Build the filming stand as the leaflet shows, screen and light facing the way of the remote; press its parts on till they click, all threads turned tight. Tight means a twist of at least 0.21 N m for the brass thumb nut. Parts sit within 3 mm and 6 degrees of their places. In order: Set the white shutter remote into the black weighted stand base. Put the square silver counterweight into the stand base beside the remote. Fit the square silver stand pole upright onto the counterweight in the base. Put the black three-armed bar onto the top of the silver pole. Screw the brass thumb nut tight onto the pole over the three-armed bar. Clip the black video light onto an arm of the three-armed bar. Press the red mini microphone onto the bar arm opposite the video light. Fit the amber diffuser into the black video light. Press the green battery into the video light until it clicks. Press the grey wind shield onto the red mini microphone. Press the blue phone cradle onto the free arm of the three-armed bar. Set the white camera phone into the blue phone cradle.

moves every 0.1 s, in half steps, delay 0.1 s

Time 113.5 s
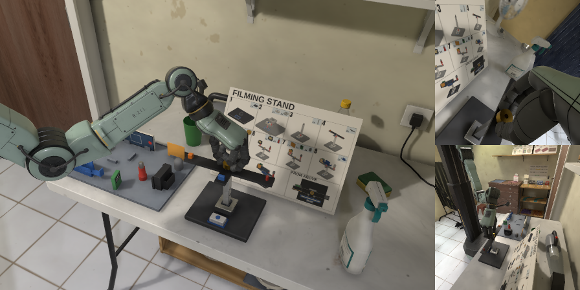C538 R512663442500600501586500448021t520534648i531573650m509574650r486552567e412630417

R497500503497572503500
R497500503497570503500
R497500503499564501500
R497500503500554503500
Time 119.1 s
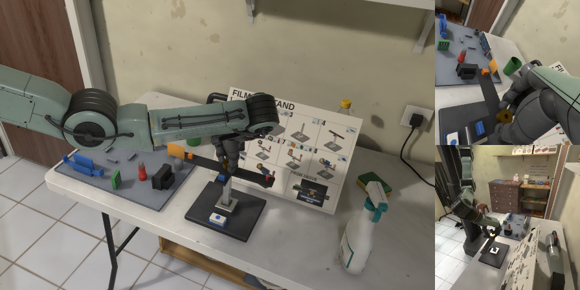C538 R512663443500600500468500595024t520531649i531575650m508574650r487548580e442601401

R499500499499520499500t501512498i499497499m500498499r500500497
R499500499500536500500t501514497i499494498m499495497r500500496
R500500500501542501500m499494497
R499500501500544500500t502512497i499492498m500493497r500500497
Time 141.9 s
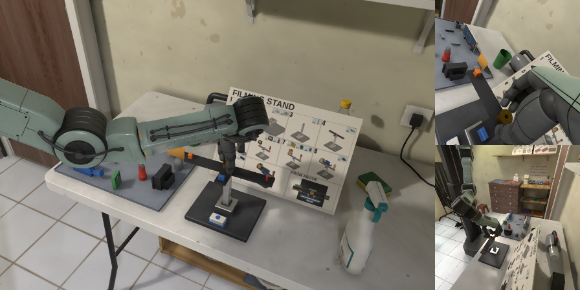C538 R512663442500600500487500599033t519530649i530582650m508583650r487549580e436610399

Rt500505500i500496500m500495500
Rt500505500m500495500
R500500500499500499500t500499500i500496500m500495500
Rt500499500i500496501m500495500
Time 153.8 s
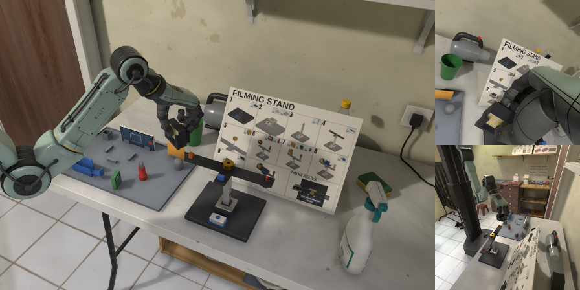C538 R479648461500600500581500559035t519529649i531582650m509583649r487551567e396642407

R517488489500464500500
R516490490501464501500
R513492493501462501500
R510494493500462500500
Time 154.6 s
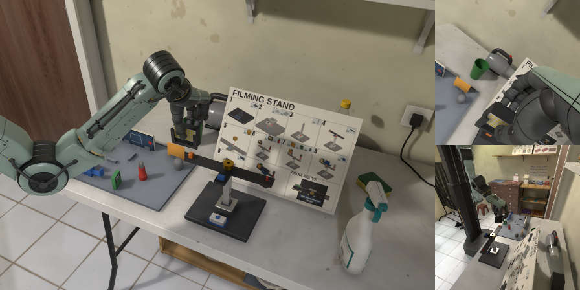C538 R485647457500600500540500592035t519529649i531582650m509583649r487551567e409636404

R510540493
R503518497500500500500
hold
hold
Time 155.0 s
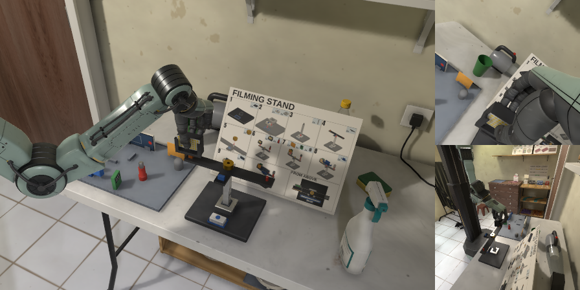C538 R487652456500600500539500592035t519529649i531582650m509583649r487551567e408636403

hold
R500508500501506501500
R499514501501508501500
R499516501501506501500
R500516500
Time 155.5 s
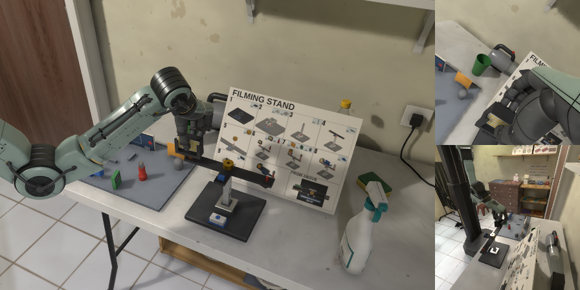C538 R486655456499600501543500590035t519529649i531582650m509583649r487551567e406638402

R500516500t503519495m499491497r499501500
R500516500
hold
hold
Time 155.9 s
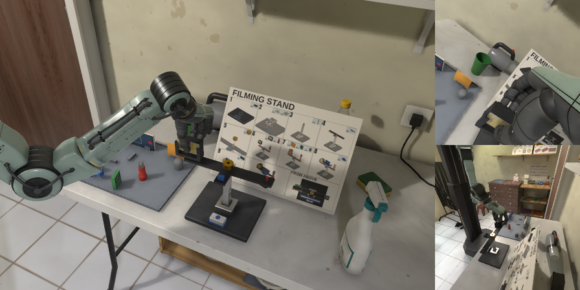C538 R487657456499600501543499590035t520529648i531583650m508583649r486552567e405638402

hold
R497510500t504528492i498485496m499487496
R497514500t504534489i498482495m499484494
R499518499t504535489m499483494
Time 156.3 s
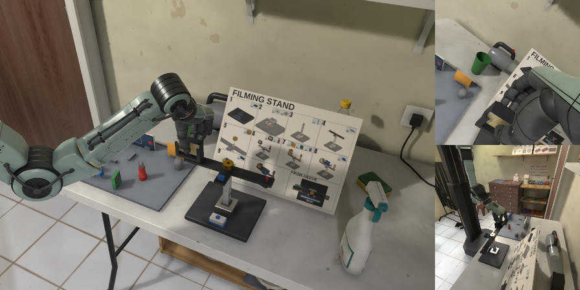C538 R487657456499600501543499590034t520529648i531583650m508583649r486552567e405638402

R500524500
R500530500i498481494
R500534500
hold
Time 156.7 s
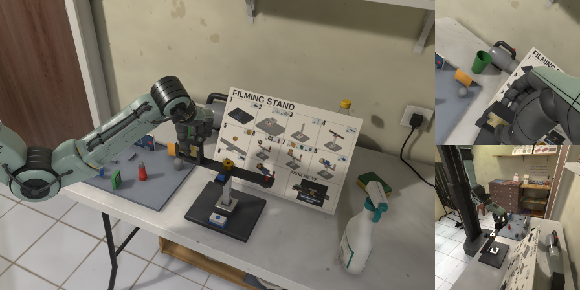C538 R487659456500600502543499590034t520529648i531582650m507582649r486552567e404638402

R497528500
hold
hold
R497510500
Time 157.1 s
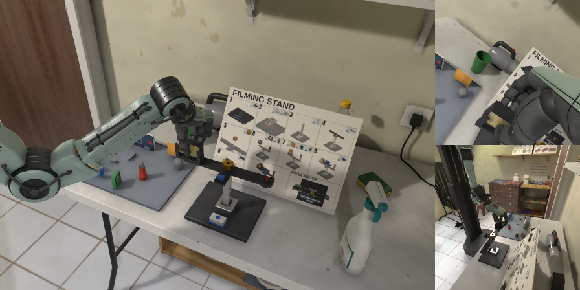C538 R487659456500600502543499590034t520529648i531582650m507582649r486552567e404639402

R497494500
R499492501
hold
hold
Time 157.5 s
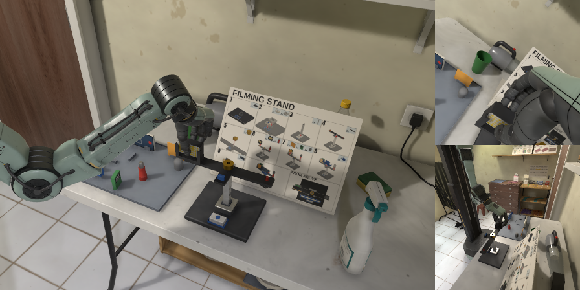C538 R487659456499600501543500590034t520529648i531582650m507582649r486552567e405638402

R497498500t502519495i499491498m500492497
R499502501t501500500i500499500m500499500
Rt500499500i500501500m500501500
hold
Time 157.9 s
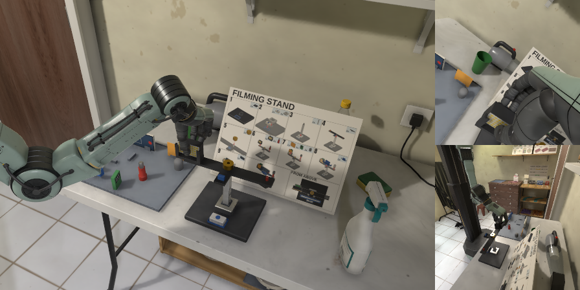C538 R487659456499600501543499590037t519527649i531583650m507583650r486552567e405638402

R500500500t500500499i500501500m500501500
R500496500i500501500m500501500
R500492500t500496500i500505500m500505500r500500501
R500482500t500495500i500506500m500506500r500498505
R500460500t500496501i500504500m500504500r501497508
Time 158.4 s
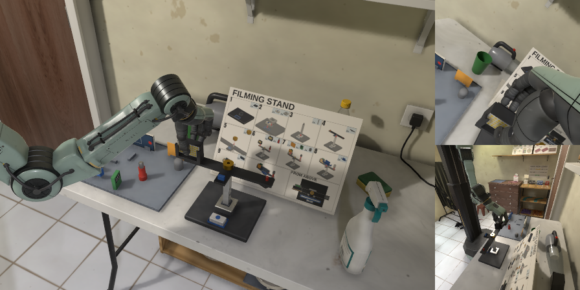C538 R486657456499600501543499590043t519525648i531587650m507587650r486552568e405638402

R496440501t500499500i500501500m501501500r501497508
R476436507t500501500r501499507
R455448514
R436494519r500500503
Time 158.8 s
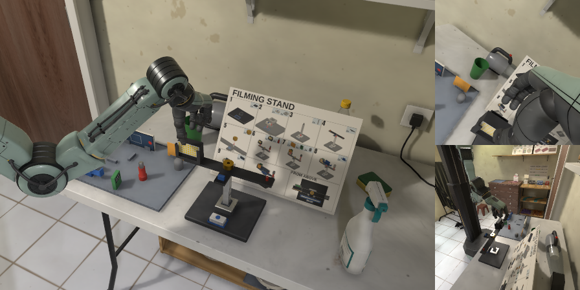C538 R483645457499600501543499590048t519522648i531589650m508589650r487548577e407637404

R427540523
R424562523
R424566523
R425566524499500499500
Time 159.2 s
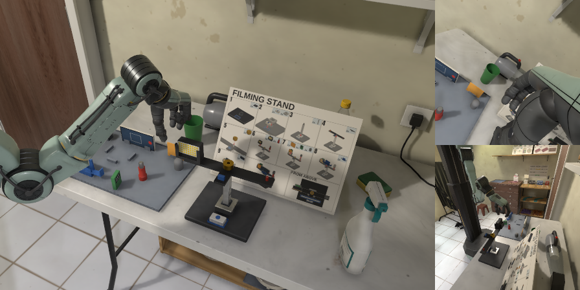C538 R467653462499600501543499590047t519523648i531589650m508589650r487548579e391645403

R425564524
R424564523
R425564521
R435568520
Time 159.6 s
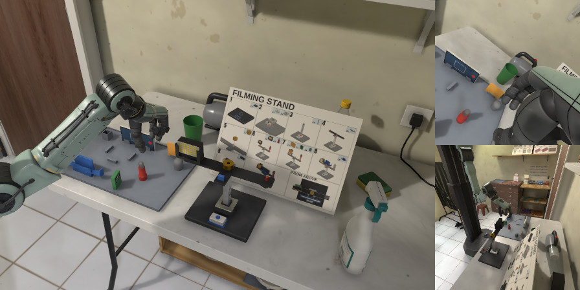C538 R450668467500600500543500590047t519523648i531589650m508589650r487548579e374651398

R448572516
R468566510
R484554504
R494532500
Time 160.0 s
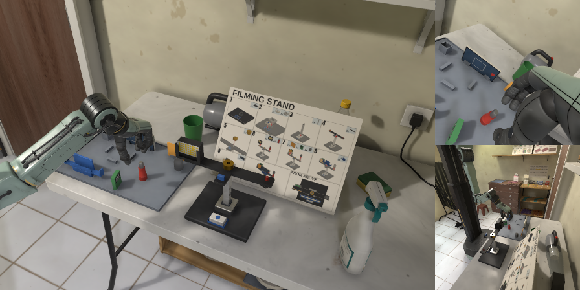C538 R440682471500600500543500590047t519523648i531589650m508589650r487548579e365652393

hold
hold
hold
R509514517t500501500i500498500m500499500
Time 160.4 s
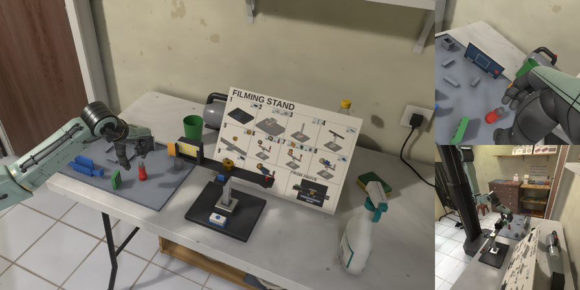C538 R440685470500600500543500590047t519523648i531589650m508589650r487548579e364653393

R517530534499498501500i500499500m499500500
R517548534t501509499i500496499m500496499r500500499
R511558523t500501500i500499500m500499500r500500501
R504560510m500500501
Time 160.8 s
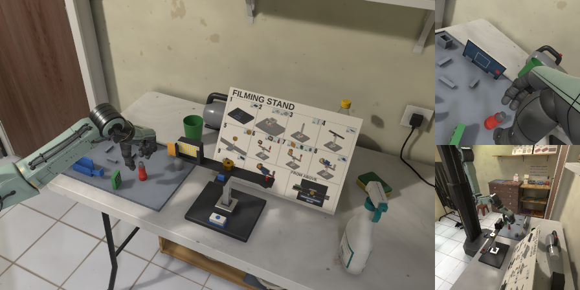C538 R443693476499600499542501591041t520527648i531586649m508587649r487548579e368652396

R500556503t500509499i499495500m500496500r500500499
R500546500t500500501i500499500m500499500r499500500
R500534500t500505500i500498500m500497499r500500499
R500518500t500495500i501502500m500501500r500500501
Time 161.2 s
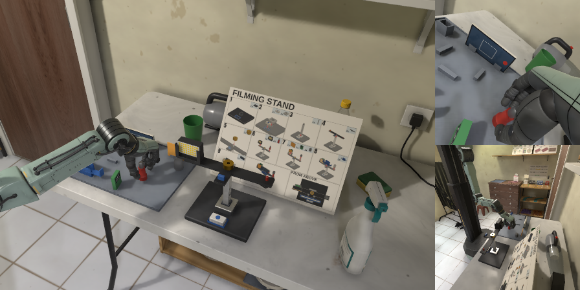C538 R443704477499600500542501591035t520530648i530584650m508585649r486548579e367652396

R499506499t500497500
Ri500501500
hold
Rt500501500i500499500m500499500
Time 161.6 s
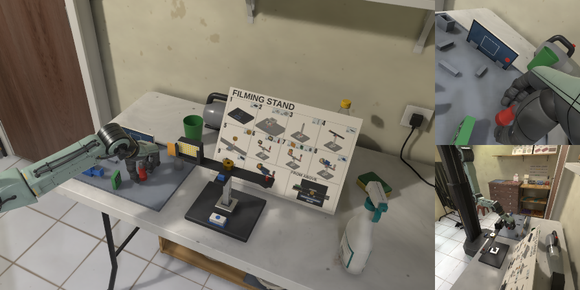C538 R443706477499600500543500590040t519527648i531585650m508586649r487548580e367652396

Rt500505500i500496500m500496500
hold
Rt500504500i500496500m500496500
Rt500503500i500496500m500496500
Rt500503500i500496500m500496500
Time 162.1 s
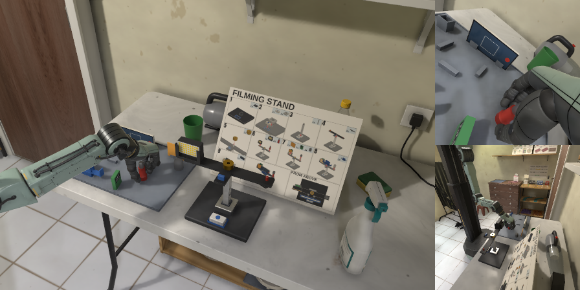C538 R443706477499600500543500590030t520531648i531581650m508581649r487548580e367652395

Rt500503500i500496500m500496500
Rt500504500i500496500m500496500
Rt500504500i500496500m500496500
Rt500499500i500496500m500496500
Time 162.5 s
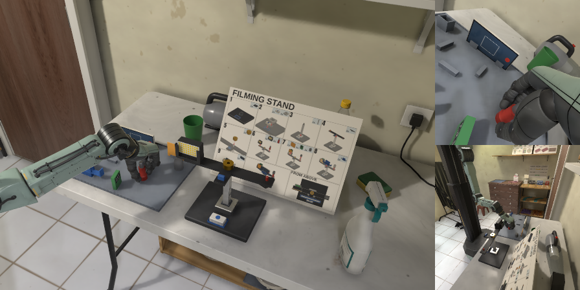C538 R443706477499600500543500590023t520534649i531576650m508577650r487548580e367652395

Rt500502500i500499500m500499500
Rt501510497i499497498m500497498r500500497
R500500500t502519495i499494498m500494497r500500496
Rt502520494i499492498m499492497
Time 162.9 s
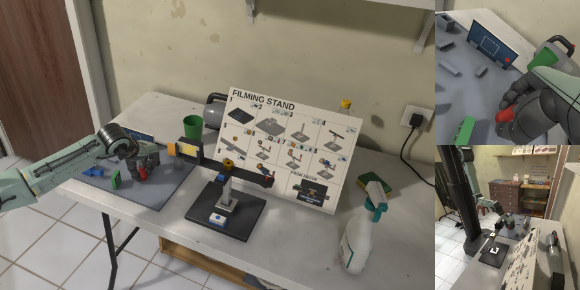C538 R443706477499600500543500590020t520536648i531575649m508576649r487548578e367652396

Rt501518495i499492498r500500496
R500492500i498491497m499491497
R500484500r500500497
R500466500r500501497
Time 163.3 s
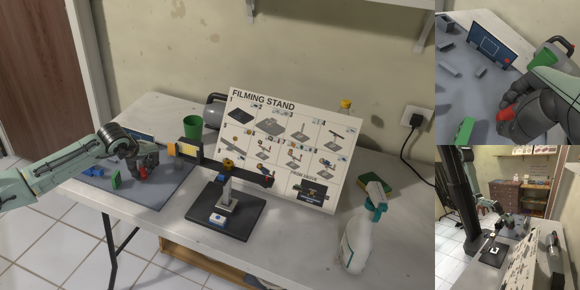C538 R443704477499600500543500590019t520537648i530574649m507575649r487548574e367652396

R500448500
R500426500r500501497
R501408501
R501398501r500501497
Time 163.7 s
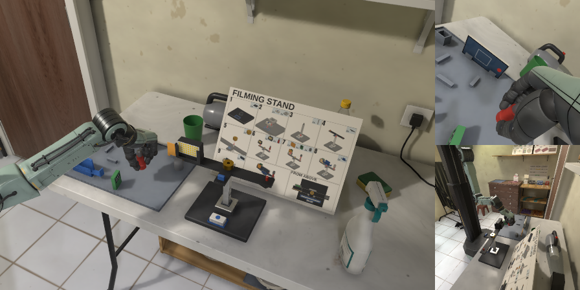C538 R443689477500600500543500590019t520537648i530574649m507575649r487549570e369652397

R500396500
R500396500
R501396501r500502499
R501398501
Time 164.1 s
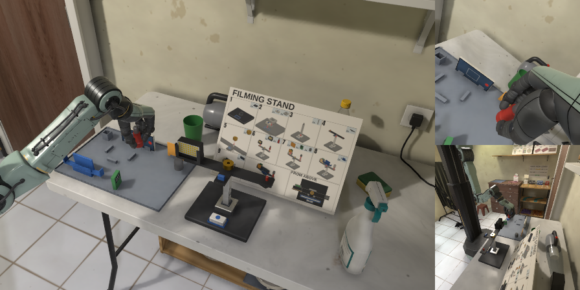C538 R443666477500600500543500590019t520537648i530574649m507575649r487551568e375650402

R504398499
R516400493
R531406486
R558428473
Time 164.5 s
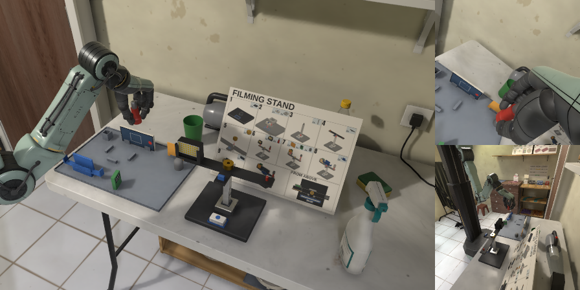C538 R447644475500600500543500590019t520537648i530574649m507575649r487552567e387645409

R579454463
R588482457
R592500456499500499500
R593508454
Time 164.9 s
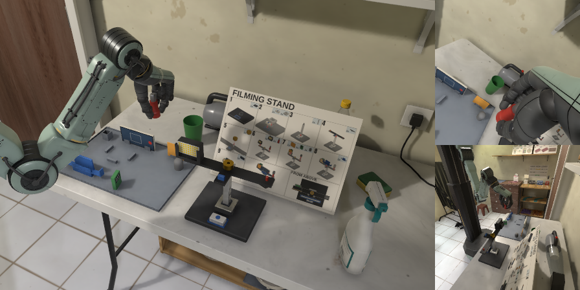C538 R465639466499600500542501591019t520537648i530574649m507575649r487552567e401639409

R590510454
R590510454
R592510456501500499500
R592510456
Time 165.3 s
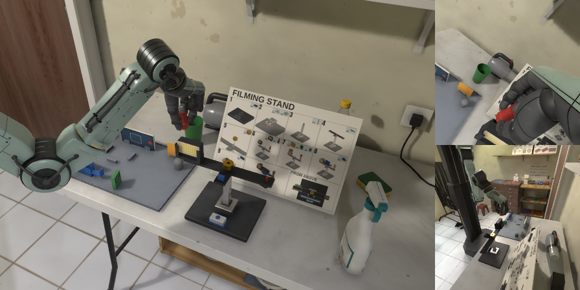C538 R486641456499600500542501591019t520537648i530574649m507575649r487552567e412633405

R590510454500500497500
R590510454t500517495
R590510454
R592510456
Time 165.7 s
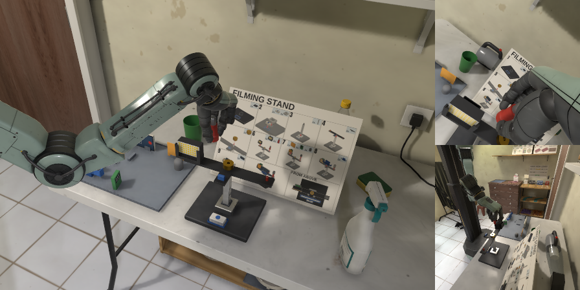C538 R506644446499600500542501591019t519537648i530574649m507575649r487552567e423625400

R590510457500500497500
R586510459
R582510460
R569514467500500497500
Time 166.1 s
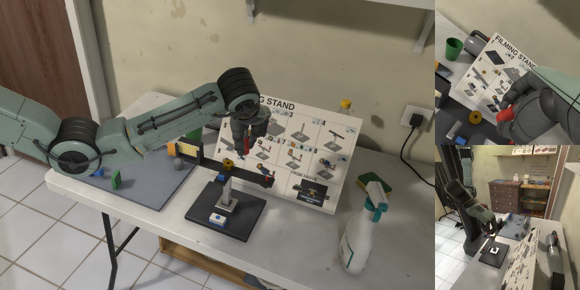C538 R526646436499600500542501591018t519537648i530574649m507575650r487552567e436611396

R555520473
R548526477
R535536484
R518546493
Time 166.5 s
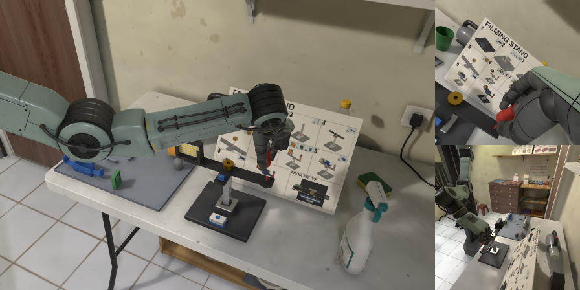C538 R536652431499600500541500591018t519537648i530574649m507575650r487552567e443600393

R507538499
hold
hold
hold
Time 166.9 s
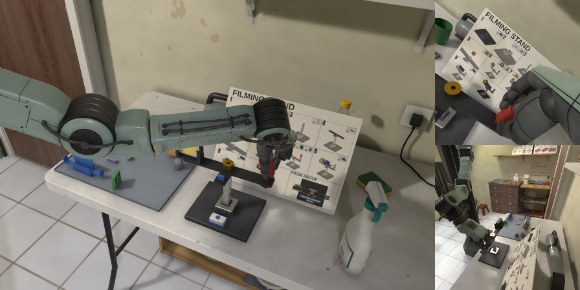C538 R537657430500600500542500591018t519537648i530574649m507575650r487552567e444600393

R497508503499500501500
R497518503499500504500
R499520501
R500516500
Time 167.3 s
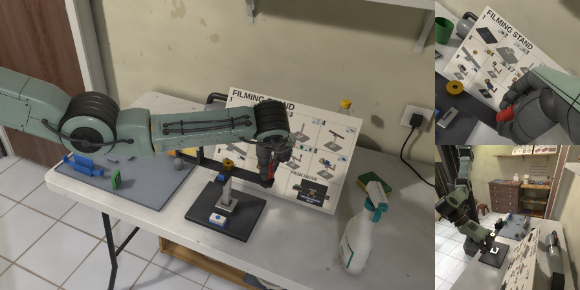C538 R537660431498600499542501591018t519537648i530574649m507575650r487552567e444598394

R499516499
R499514501
R499508501
hold
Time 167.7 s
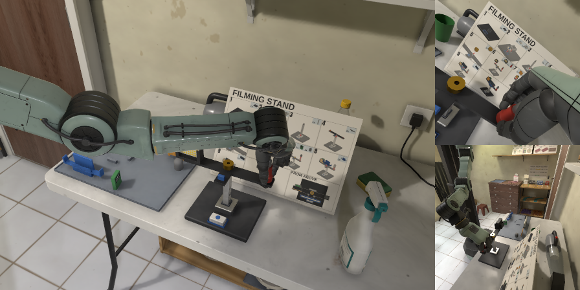C538 R537663431499600499542501591018t518537648i530574649m507575650r487552567e444598394

hold
hold
R500504500t503521493i499490497m500489495
R500508500t504531488i498485495m500484493
R499512501t504532488
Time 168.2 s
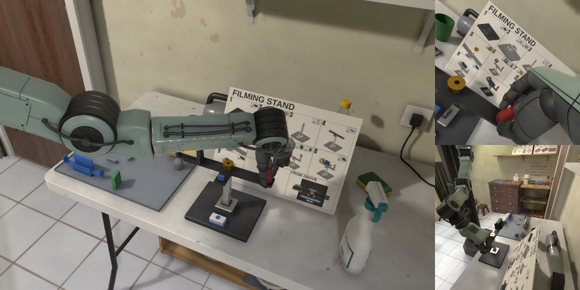C538 R537663431499600499542501591018t519537648i531574649m507575649r487552567e445598394

R499518501t504533488i498484495m500483493
R499524501t504533487
R497530500
R497532500
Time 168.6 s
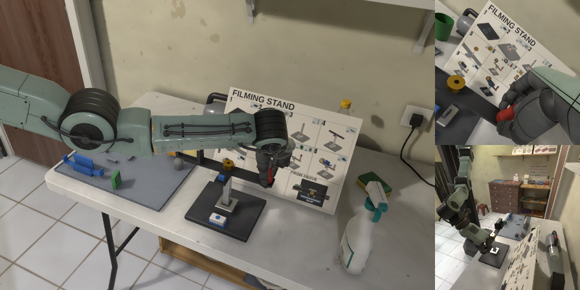C538 R537664431499600500542501591017t519537648i532572649m509574649r487552567e445597394

hold
hold
R497510500
R494494500
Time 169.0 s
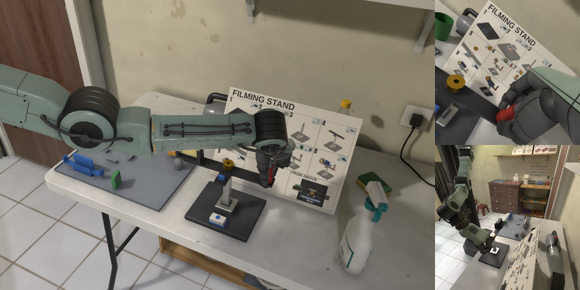C538 R537664431499600500542501591017t519537648i532572649m509575649r487552567e445597394

R497494500
R497494500
hold
hold
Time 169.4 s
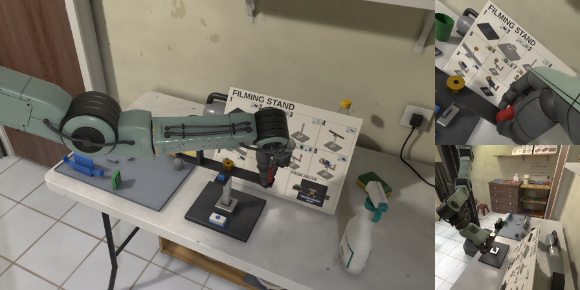C538 R537663431499600499542501591017t519538648i532573650m509575650r487552567e444598394

R499500501t503525491i497488496m498487494
R497502500t501509498i499496499m499495499
Rt500499500i500501500m500501500
Rm501501500
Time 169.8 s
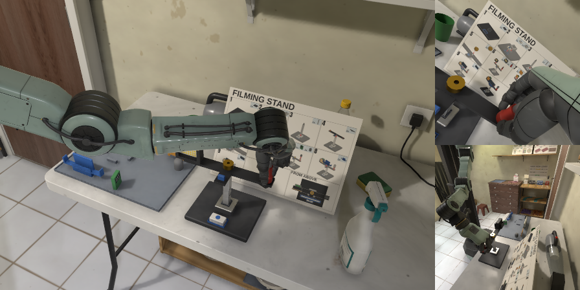C538 R537663431499600499542501591018t518537648i531573650m508576650r487552567e444598394

R499500501i500501500
R499496501t501500500i500501500m501501500
R497490500t500498500i500503500m500503500
R499482499t501495500i500506500m500505500r500498503
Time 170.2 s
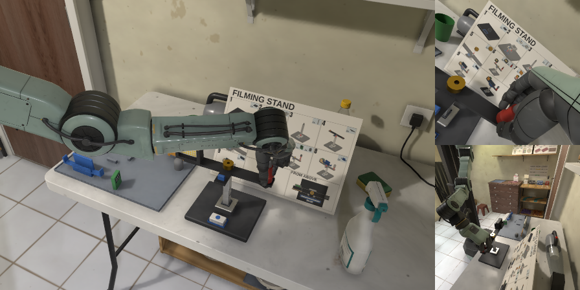C538 R537663431498600499542501591022t519535648i532575650m509578651r487552567e444599394

R500456500m499504499r500497507
R500430500t501498500i499503500m499502499r500497508
R499410501m499499500r500498508
R493404507
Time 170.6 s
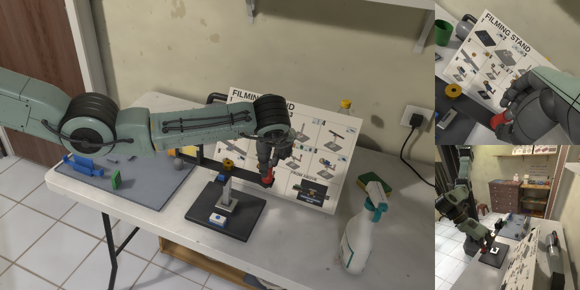C538 R537651431499600499542501591031t519531648i531581650m508582650r487549575e444599394

R475426526r500500503
R453456544r500500502
R438488557
R430514565
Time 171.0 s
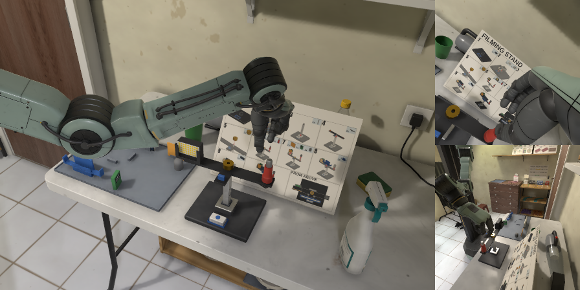C538 R530637437500600499542501591030t519531648i531581650m508581650r487548579e439606398

R425532570
R424536571
R422534572501500501500
R424532571
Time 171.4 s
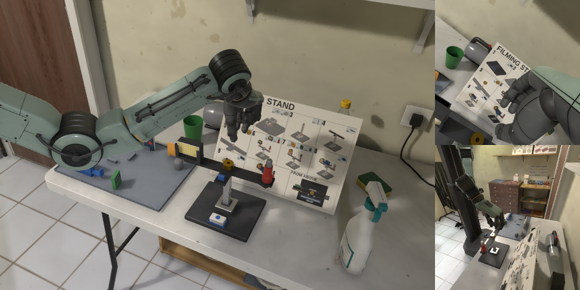C538 R513643453499600499542501591030t519531648i531581650m508581650r487548580e427620405

R424532571500502500500
R424534571
R425534570
R425532570
